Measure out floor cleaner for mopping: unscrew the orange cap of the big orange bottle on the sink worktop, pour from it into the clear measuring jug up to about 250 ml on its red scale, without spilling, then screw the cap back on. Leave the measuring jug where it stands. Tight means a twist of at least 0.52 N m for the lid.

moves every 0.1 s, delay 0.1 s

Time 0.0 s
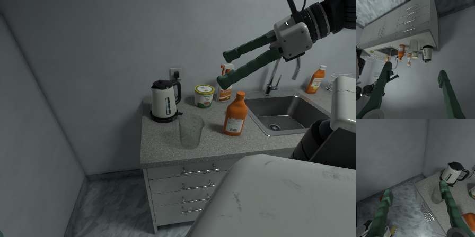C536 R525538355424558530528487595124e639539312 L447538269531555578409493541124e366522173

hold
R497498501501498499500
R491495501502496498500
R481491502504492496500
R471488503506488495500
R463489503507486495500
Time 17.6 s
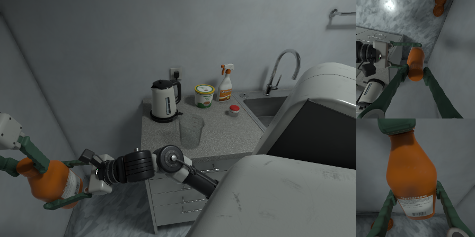C536 R409611321404528496487469594098e546633317 L414579312490595531406501466037e392506224

L502499499503458485500
L503499499504456484500e498504500
L502500500504457484500e498499498
L502499500505459485500
L502499500505460486500e496503498
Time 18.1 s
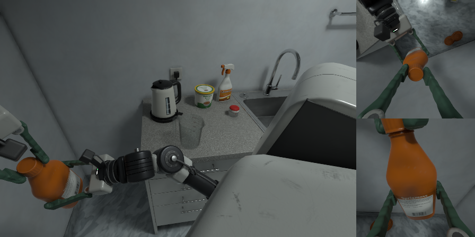C536 R408611322404527496487468594098e546633317 L414579312491595530463524410037e393506224

L502500500504461487500e499499499
L501499500504461487500e499495497
L502500499504460487500
L501498499504460487500e497502499
L501500500504459486500e498498498
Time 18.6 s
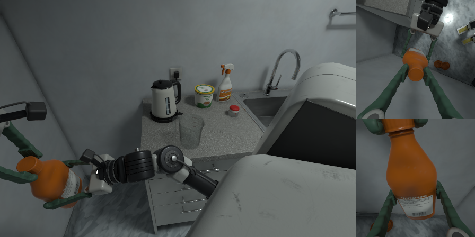C536 R408610321404526495487469594098e546633316 L414579312491595530540531414037e393505224

L501500500504457486500
L501499499504456486500e499501500
L501500499504457486500e500497498
L501499499503459486500
L501499499503460486500
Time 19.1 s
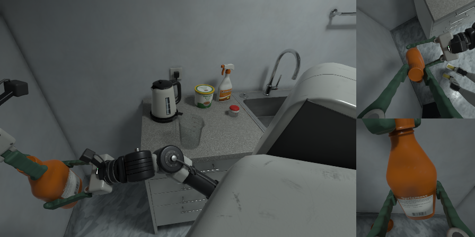C536 R408610321404527495487470594098e546633317 L414579312491595530595517474037e392505223

L501499500503460487500e500497500
L500499499503464488500e501493497
L501495498502479493500
L501495497e501493496
L501496498500499500500
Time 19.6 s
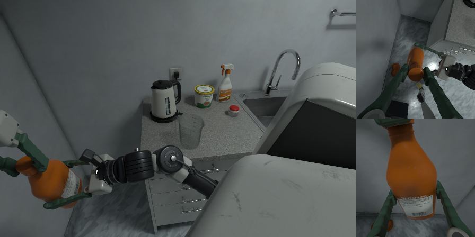C536 R408610321404527495487469594098e546633317 L415578311492595530597501523037e393503222

hold
hold
hold
L500497499
L500493498e503491497
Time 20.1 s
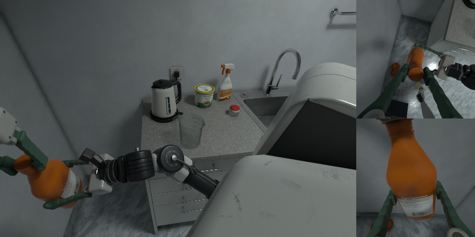C536 R408610321404527495487469594098e546633317 L415576311492595530597501523037e394502222

L501488496e506480492
R502498500 L502484494e507477490
R506498503 L503483493e508478490
R511497509501501499500 L502483494e509478490
R520496517501502498500 L501487496e507483492
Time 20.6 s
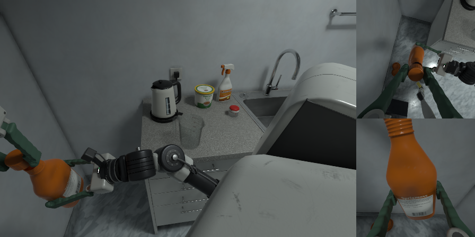C536 R411610323404528496487469594098e548632319 L415569309491595530597501523037e397491217

R528493524502503497500 L501491498e505488494
R535493530502503496500 L501496499
R539491534502503496500 L501499499
R542489535503504495500
R542489535503504495500e536473530
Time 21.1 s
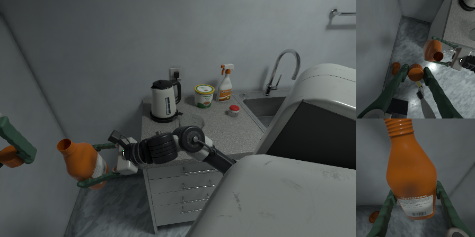C536 R429607339406535503490467594098e564622334 L416567308492595530597501523037e398488216

R542488535503504495500e536471525
R543487534502504495500e538468523
R543485534503504495500e539465521
R543486533503504495500
R543484533503505495500
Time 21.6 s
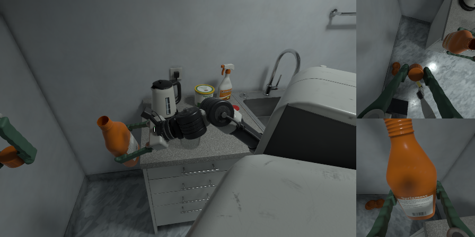C536 R450602356410543510493464593098e580609344 L416567308492595530597501523037e398488216

R543484533503505494500
R543484533503505495500
R543484533503505495500e524479498
R544484533503505494500
R544484533503505494500e522477498
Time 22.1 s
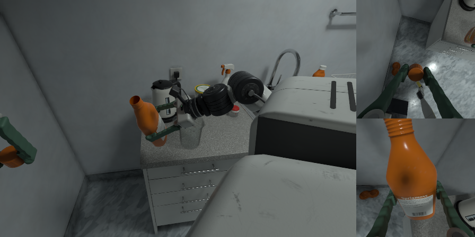C536 R476593375417552520497461592098e600591346 L416567308492595530597501523037e398488216

R545485533503505494500e529471495
R545486533503505494500e531466493
R545487533503505494500e528466492
R544488533503505494500e522473492 L500499499
R544491534503505494500e519475492
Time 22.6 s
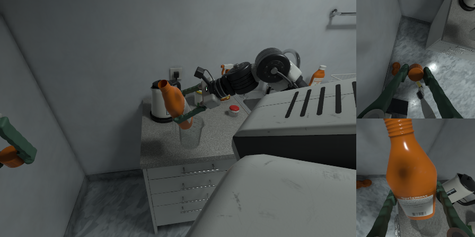C536 R500587393425559528500457590098e614576343 L415567308492595530597501523037e398488216

R545494535503506493500e518477491
R545499536504506493500e516480490
R543502536504505494500e513483491
R542509536503506493500e508490494
R541514536503506493500e504496496
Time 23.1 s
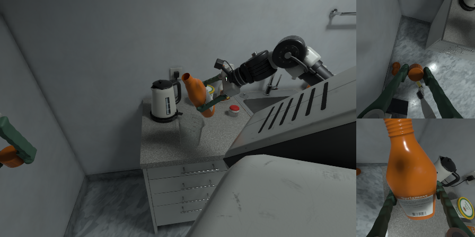C536 R523589411435566538503452588098e622567338 L416567308492595530597501523037e398488216

R537520535503506493500e503497497
R534526534503505493500
R530531530505505492500
R525533525505504491500
R520531518505503491500
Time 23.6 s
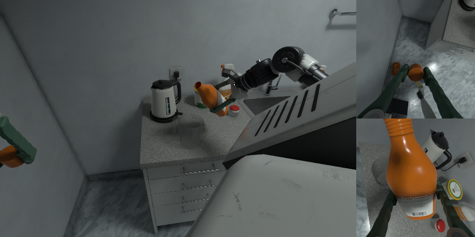C536 R539605428447571547502446584098e623567336 L415567308492595530597501523037e398488216

R515526512506502491500
R510519506505502492500
R506511502503501494500
R503503501502500497500
R502499500
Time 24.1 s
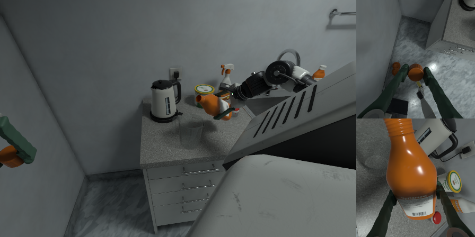C536 R543615432456573552498441581098e624567335 L415567308492595530597501523037e398488216

hold
hold
hold
hold
R500498499501500499500
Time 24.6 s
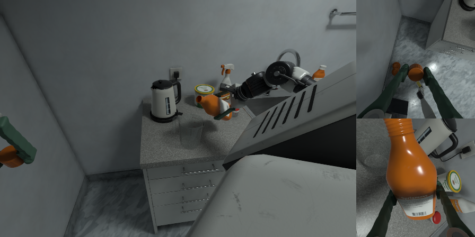C536 R543615432456573552498441581098e624567335 L415567308492595530597501523037e398488216

L499500499
hold
hold
hold
R502501501501501496500
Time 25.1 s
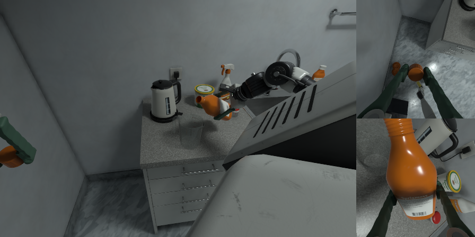C536 R543615432457573553497441580098e624567335 L415567308492595530597501523037e398488216

R504504503503502494500
R504505504504501493500
R504505504503500494500
R503504504503500494500
R503503503504500493500
